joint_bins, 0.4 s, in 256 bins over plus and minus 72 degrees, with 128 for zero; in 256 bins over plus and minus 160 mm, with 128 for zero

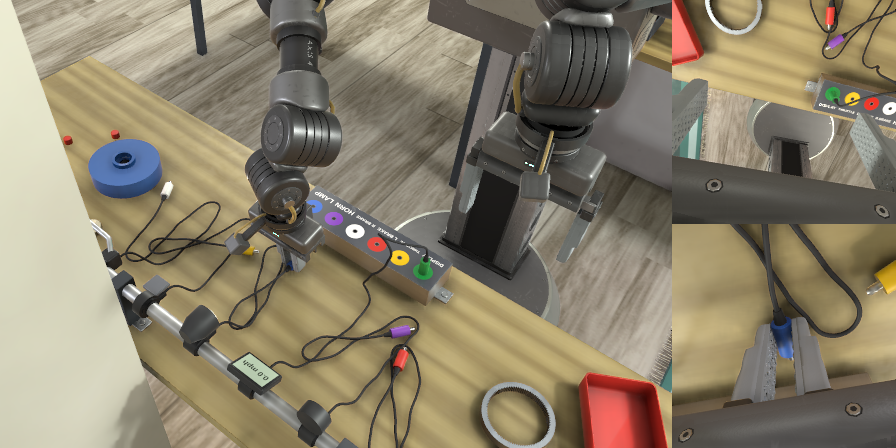R joints 93 -1 -131 54 -61 33 -29, 606 -118 18, -16 0 -99, -3 -100 0, 14. L joints 128 13 -128 78 -71 41 149, 597 194 308, 0 0 -100, 0 -100 0, 110. Torso joints 705. Base. Camera 1117 290 826, -57 -36 -74, -58 81 4

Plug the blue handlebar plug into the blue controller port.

134 146 143 157 136 107 123 1 128 128 128 128 128 128 128 255 127 128 128 128
